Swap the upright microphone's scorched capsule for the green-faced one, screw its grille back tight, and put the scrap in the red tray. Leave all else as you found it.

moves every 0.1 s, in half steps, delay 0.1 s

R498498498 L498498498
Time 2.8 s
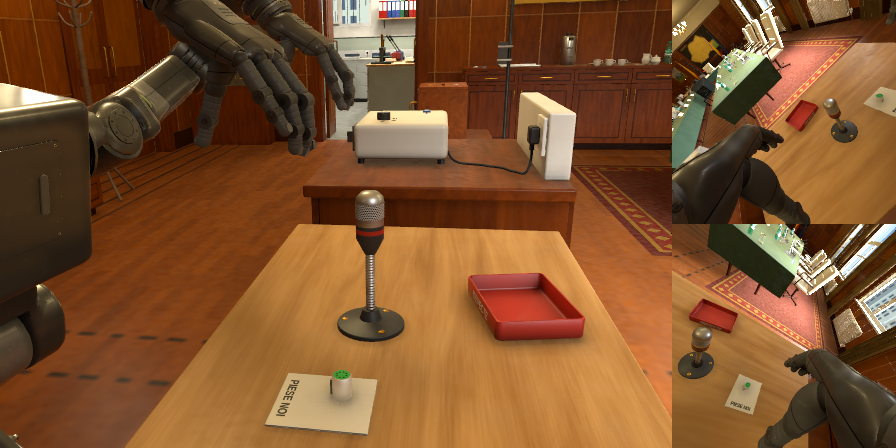C517 R478521394500600500594500465096t515488623i521606624m504606625r487607622l472604602e423486331 L488521479500600500406500535096t515512623i521394624m504394625r487393622l472396602e429506548

B501501505
B502503518
B503507535
B504510551
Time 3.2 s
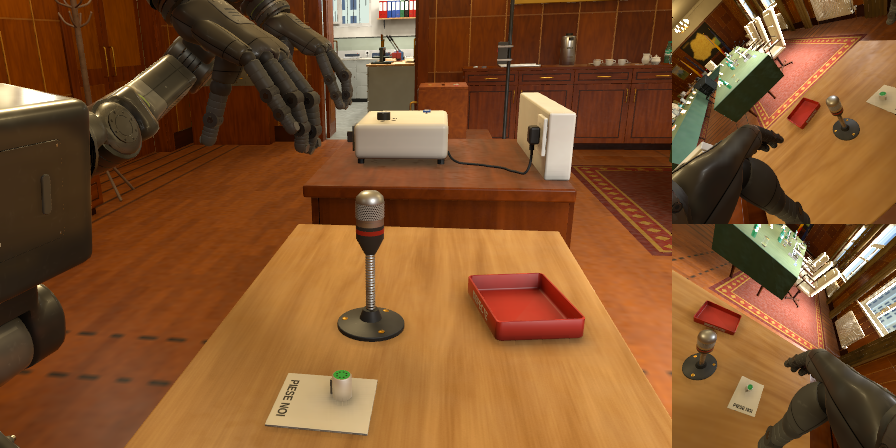C517 R480521400500600500595500470096t515488623i521606624m504606625r487607622l472604602e429486335 L487521485500600500405500530096t515512623i521394624m504394625r487393622l472396602e423507552

B506512561
L498498501 B506512566
B506512564
B505511559
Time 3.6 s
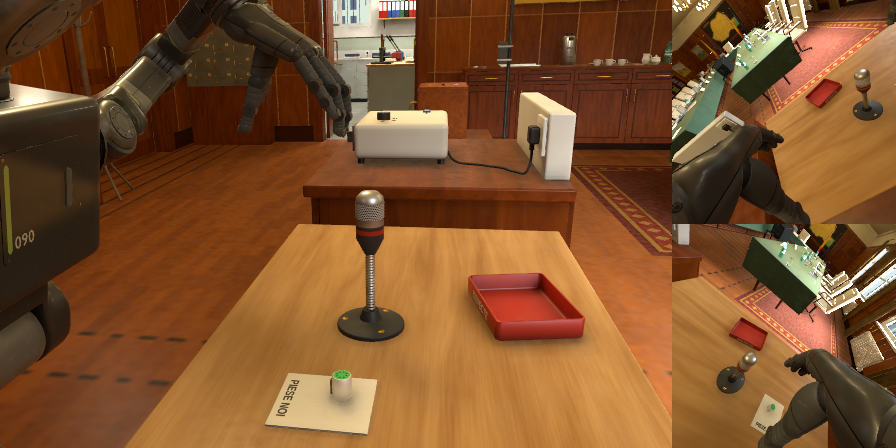C517 R488522426500600500599500488096t515488623i521606624m504606625r487607622l472604602e450486351 L478521511500600499401500512096t515512623i521394624m504394625r487393622l472396602e403507563

B505509548
B503506533
R497498496 B501503515
hold
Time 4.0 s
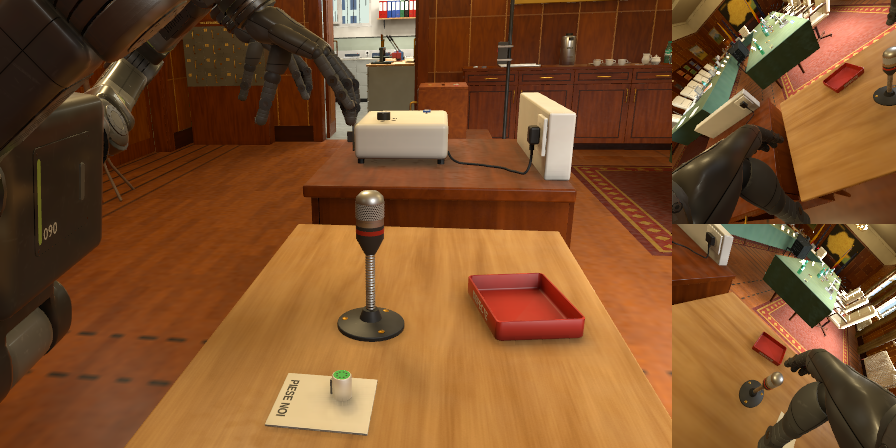C517 R489522441500600500600500499096t515488623i521606624m504606625r487607622l472604602e459486362 L470521524500600499400500501096t515512623i521394624m504394625r487393622l472396602e390506568

hold
hold
hold
hold
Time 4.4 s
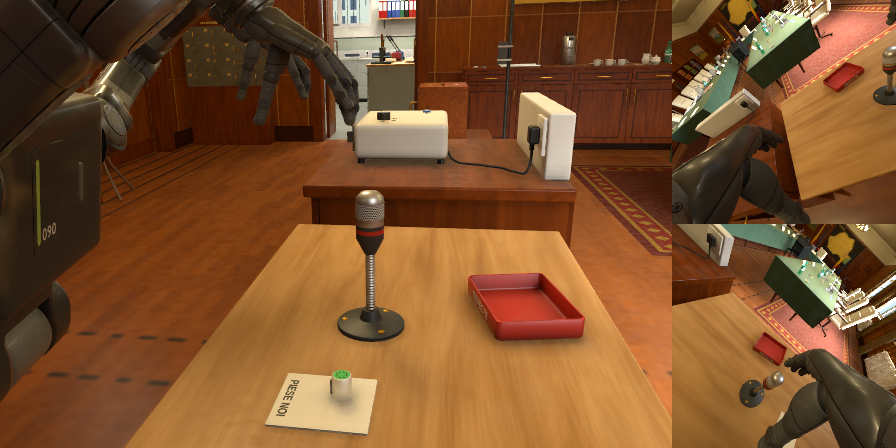C517 R489521440500600500600500498096t515488623i521606624m504606625r487607622l472604602e459486362 L470521523500600500400500501096t515512623i521394624m504394625r487393622l472396602e390506568

hold
hold
hold
hold
